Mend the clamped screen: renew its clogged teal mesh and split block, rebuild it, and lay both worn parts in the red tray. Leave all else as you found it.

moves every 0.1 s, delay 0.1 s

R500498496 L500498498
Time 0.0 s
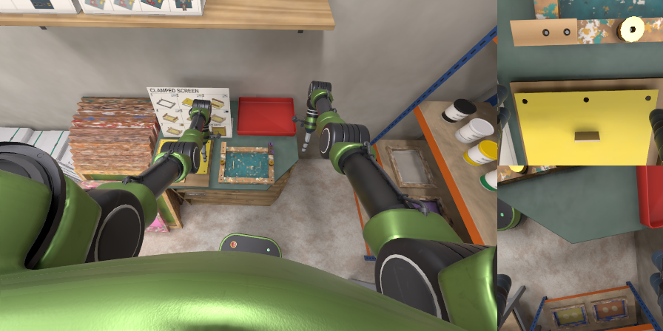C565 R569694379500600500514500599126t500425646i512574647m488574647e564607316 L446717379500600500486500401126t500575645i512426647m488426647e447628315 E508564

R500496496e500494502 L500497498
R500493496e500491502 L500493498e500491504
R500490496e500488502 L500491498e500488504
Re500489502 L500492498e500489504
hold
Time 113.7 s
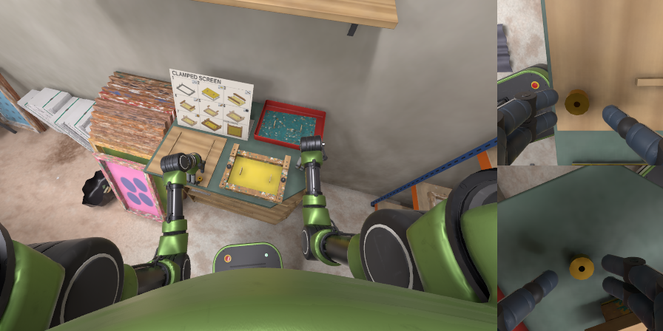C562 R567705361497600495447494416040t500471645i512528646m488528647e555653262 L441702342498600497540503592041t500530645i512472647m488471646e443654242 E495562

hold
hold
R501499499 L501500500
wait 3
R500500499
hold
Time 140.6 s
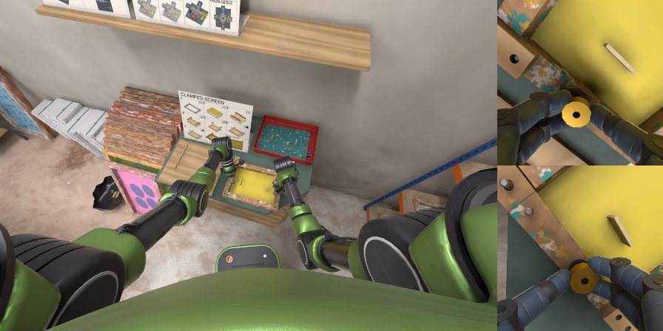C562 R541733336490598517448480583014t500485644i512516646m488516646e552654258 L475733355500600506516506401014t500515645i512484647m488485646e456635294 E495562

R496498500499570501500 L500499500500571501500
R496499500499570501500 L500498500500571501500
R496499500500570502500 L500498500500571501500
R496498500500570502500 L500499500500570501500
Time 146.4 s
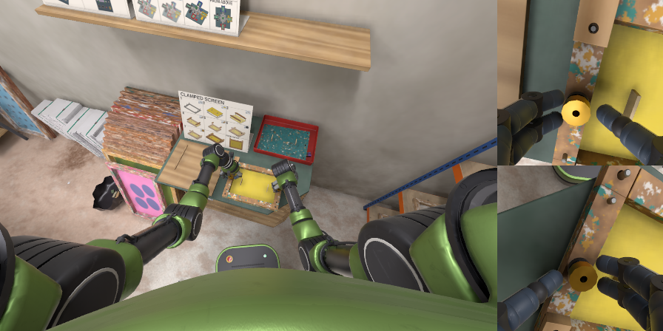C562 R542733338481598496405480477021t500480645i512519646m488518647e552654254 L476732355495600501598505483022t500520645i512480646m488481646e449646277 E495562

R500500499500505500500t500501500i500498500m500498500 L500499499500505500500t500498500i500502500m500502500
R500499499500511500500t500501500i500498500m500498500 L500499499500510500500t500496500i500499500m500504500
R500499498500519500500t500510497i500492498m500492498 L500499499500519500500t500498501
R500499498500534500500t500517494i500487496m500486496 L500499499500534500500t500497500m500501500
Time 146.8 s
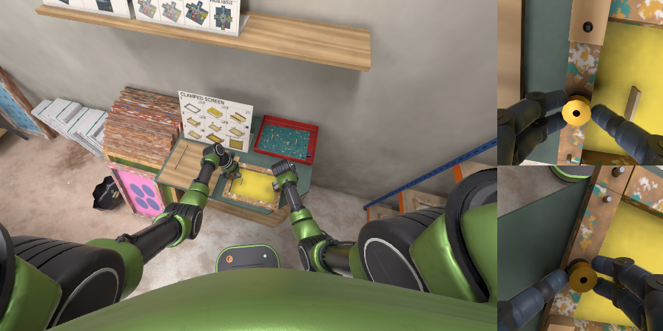C562 R542733338480598498403480488019t500482645i512518646m488517647e552654254 L476732355495600502596505472020t500517645i512480646m488482647e450645279 E495562

R500500497500547500500t500514495i500489496m500488496 L499500499500548500500t500496499i500504499m500504499
R499499497500557500500i500489496 L499500498500557500500t500488495i500511497m500510496
R499499497499561500500 L499499498500562500500t500481491i500516494m500515494
R499499497499563500500t500514495i500489496m500489496 L500499498500564500500t500481491m500515494
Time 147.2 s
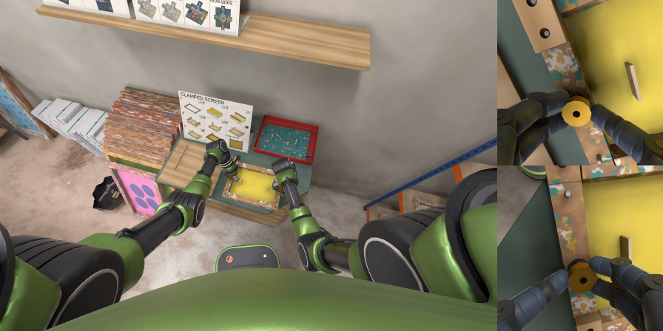C562 R541733337484598511418480554016t500483644i512517646m488515646e552654257 L475733354497600505555506417016t500516644i512482646m488484646e452640288 E495562

R498499497499564501500t500516493i500487495m500488495 L500498499499564500500t500481491i500515494m500516494
R498499497499564501500t500518492i500486494m500486494 L500498499499564500500
R498499498499564501500t500519492i500485495m500485494 L500498499499564500500i500515495
R497499498499564500500 L500498498500565501500
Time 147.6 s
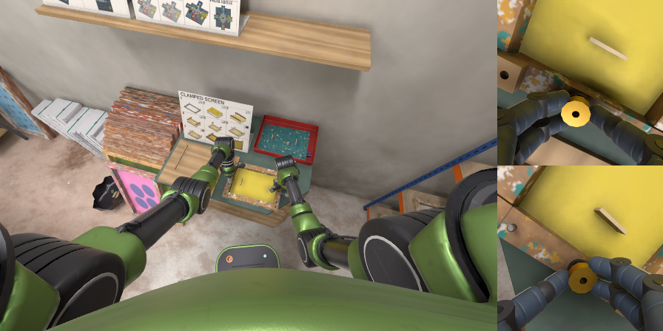C562 R541733337494598519469480593015t500483644i512516646m488515646e552654259 L475733355501600506493506400015t500515644i512482646m488484646e458634295 E495562

R497499499500564500500 L500498498500565501500
R497499499500564501500 L501498498500565501500
R497499499500564501500 L501498498500565501500
R497499500500564501500 L501498498500565501500
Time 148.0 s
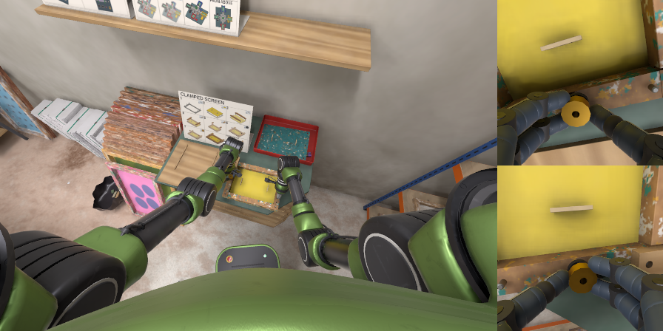C562 R541733336508598518541481589015t500483644i512516646m488515646e553654258 L475733355505600504426506433015t500515644i512482646m488484646e461636291 E495562

R497499501500563501500 L501498498500564501500
R497499501500560501500 L501499499500562501500
R498499501501557501500 L501499499500558501500
R498499501501552501500 L501499499501553501500m500513495
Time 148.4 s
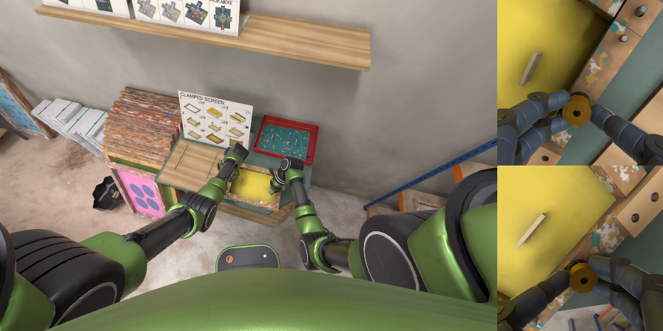C562 R540733337518598507590481540015t500484644i512516646m488516646e553654256 L475733355506600500400506498014t500516644i512482646m488487645e460643281 E495562

R498499501501547501500 L500499498501547500500
R498499501501541500500 L500499498501542500500
R499499501501536500500 L500499499501537500500i500517494m500510496
R499499501501528500500 L500498499501529500500
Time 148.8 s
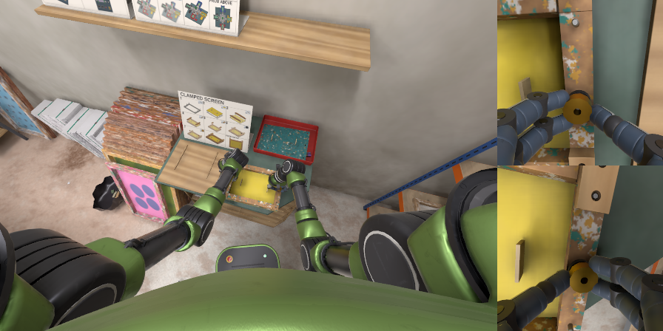C562 R540733337519598498598481491015t500484644i512517647m488516646e553654253 L475733355505600497412506548014t500515644i512482646m488488645e457647273 E495562

R499499499500500500500 L499499499500500500500
Rt500517492i500484493m500484493
hold
hold
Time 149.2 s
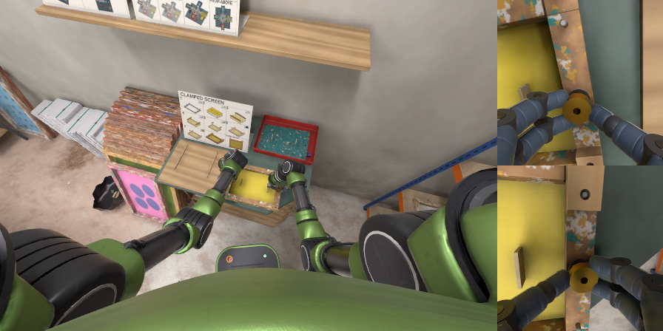C562 R540733337518598497598482490014t500484644i512516646m488515646e553654253 L475733355505600497412506548013t500515644i512481647m488488645e457647273 E495562

Li500518492
Lt500484493i500518493m500508497
L500499499500503500500t500489496i500514495m500504499
L500499499500508500500
L501499499501515500500
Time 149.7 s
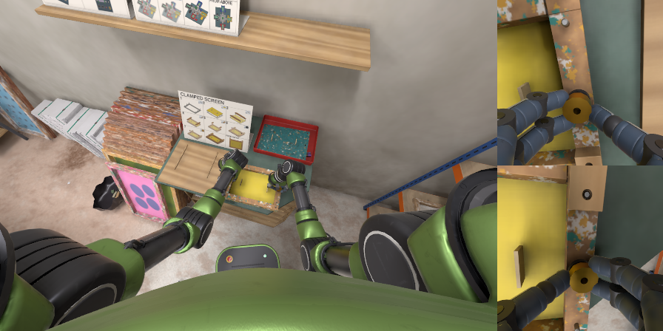C562 R540733337518598497598482491014t500484644i512516646m488515646e553654253 L475733355505600496414506550014t500515644i512481646m488488645e457647273 E495562

L501499499501521500500t500487495m500505498
L501500499501526500500t500485494i500516494m500506497
L501500499500529500500t500483493i500518493m500507497
L500499499500526500500t500482492i500519492m500507497
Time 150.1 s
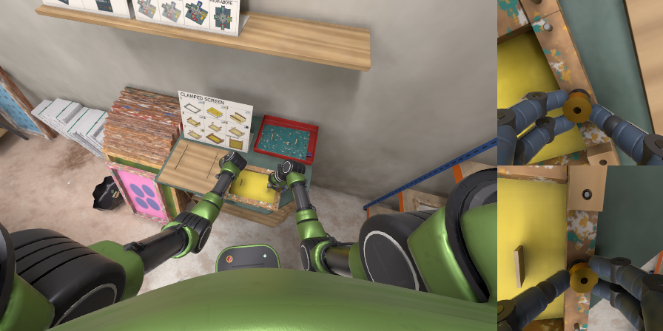C562 R540733337518598497598482490014t500484644i512516646m488515646e553654253 L475733356503600496431506572013t500515644i512481647m488489645e455649269 E495562

R499499499500500500500 L499499499500492500500
Li500520492
hold
R500499499
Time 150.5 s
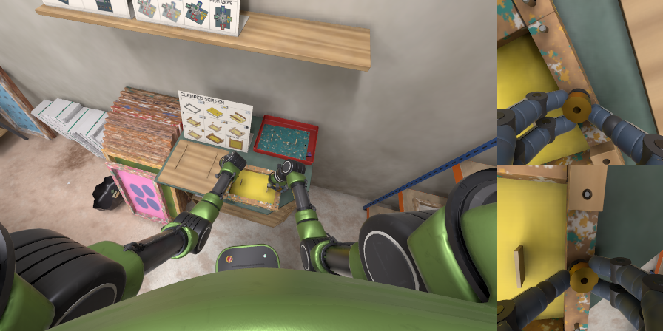C562 R540733337518598497598482490014t500484644i512516646m488516646e553654253 L475733355504600496426506567012t500514644i512481646m488490644e456648270 E495562

hold
Rt500509497i500491497m500491497 Lt500491496i500511496m500503499
Rt500501500i500499500m500499500 Lt500499500i500501500m500501500
R500498499t500499500i500501500m500501500 L500498499t500501500i500499500m500498500
R499498499t500498500i500502500m500503500 L500497499t500502500i500497500m500497500
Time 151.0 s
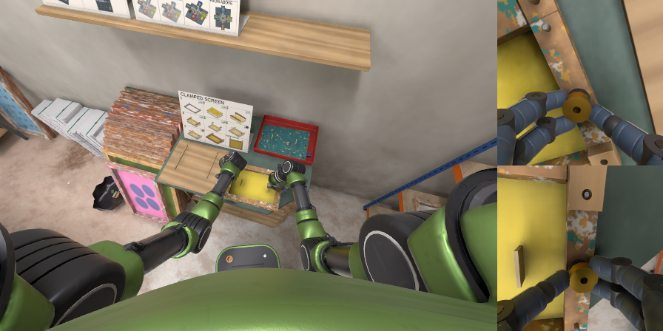C562 R540733337518598497598482490018t500482645i512518647m488517647e553654253 L475733356504600496426506567014t500516644i512480647m488490645e456648270 E495562

R499494499t500497500i500503500m500504500 L499494498t500503500i500497500m500496500
R500486499t500493500i500507500m500509500 L499487498t500507500i500493500m500489501
R500475497t500483501i500517500m500517500 L498476497t500517501i500486500m500477501
R502464493t500482501i500518500m500518500 L495463495t500520501i500484500m500473501
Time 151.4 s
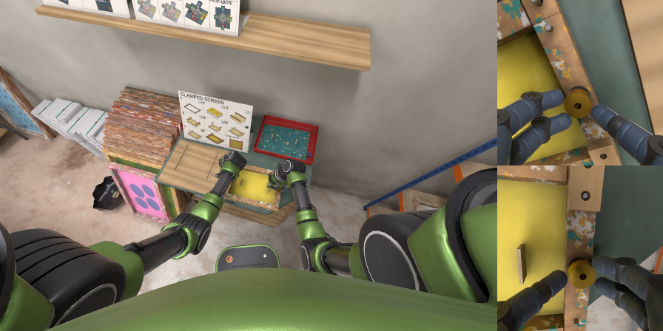C562 R540729337518598497598482491033t500475645i512525647m488525647e553654252 L475729355504600496426506567030t500523645i512473647m488479646e455649268 E495562

R504456484i500513500m500513500 L488455489i500489500m500482501
R508452470 L477451479m500492500
R511453460t500497500 L469454471
R512458456 L466458468
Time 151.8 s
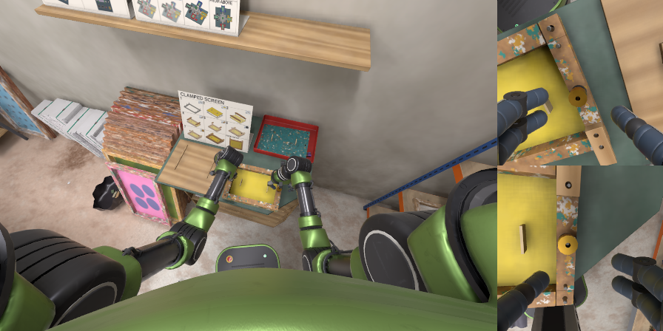C562 R542714329518598498598482491059t500462645i512538647m488538647e554654242 L469713350504600496426506567059t500538645i512462647m488462646e451652259 E495562

R511465461 L470466472
R508475470 L477475479
R506484480 L485484487
R503492490 L492491493
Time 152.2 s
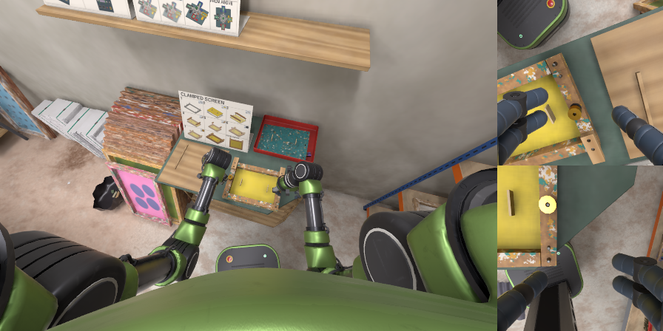C562 R545703318518598498598482490059t500461645i512538647m488538647e554653233 L460703343504600496426506567060t500539645i512462647m488462646e447654251 E495562

hold
hold
hold
R500499498
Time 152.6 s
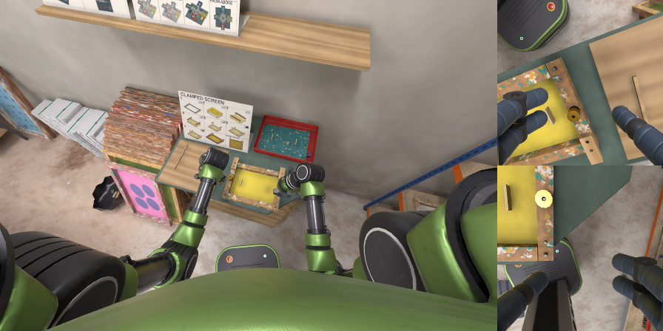C562 R546703317518598497598482491059t500461645i512538647m488538647e554653231 L460703342504600496426506567060t500539645i512462647m488462646e447654249 E495562

hold
hold
hold
hold
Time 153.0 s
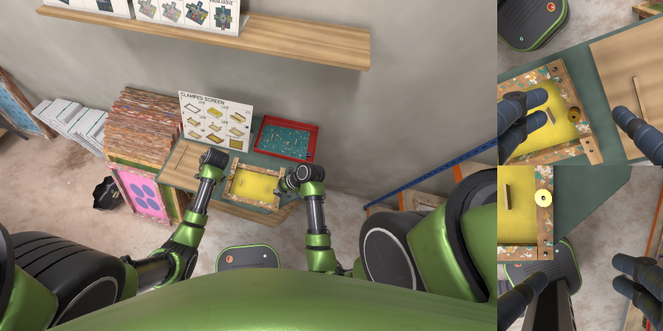C562 R546703317518598497598482491059t500461645i512538647m488538647e554653231 L460703342504600496426506567060t500539645i512462647m488462646e447654250 E495562

hold
hold
hold
hold
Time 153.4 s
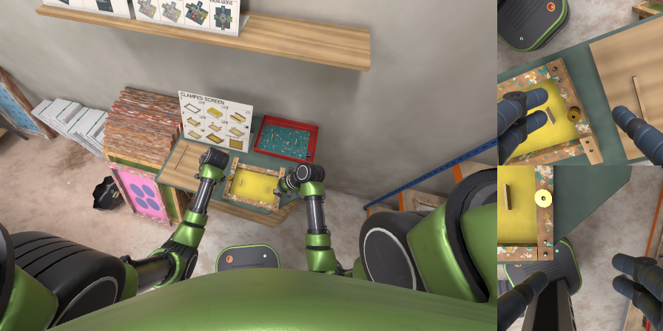C562 R546703317518598497598482491059t500461645i512538647m488538647e554653231 L460703342504600496426506567060t500539645i512462647m488462646e447654250 E495562

hold
hold
hold
hold
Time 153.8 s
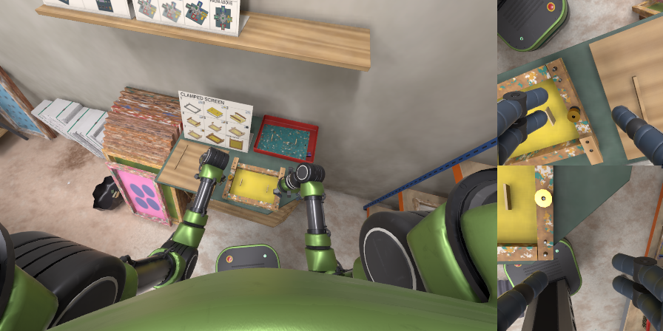C562 R546703317518598497598482490059t500461645i512538647m488538647e554653231 L460703342504600496426506567060t500539645i512462647m488462646e447654250 E495562

done
